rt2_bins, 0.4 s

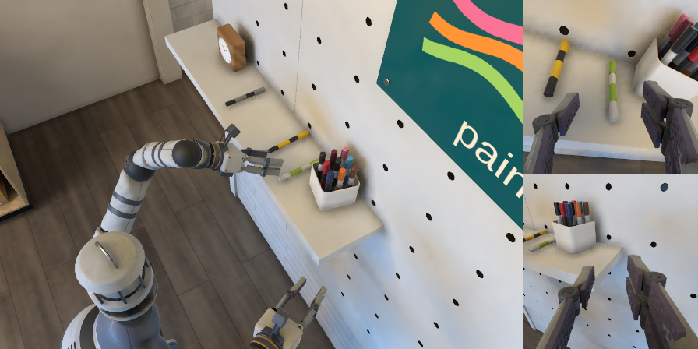R 401 -258 1339, 89 41 -18, 42 -91 0, 36. L 512 109 1311, 87 -19 -46, -1 -93 37, 70. Camera 118 -564 2330, 28 51 -81, 87 -49 0

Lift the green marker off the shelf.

0 128 128 128 128 128 128 178 131 126 130 128 128 128 107
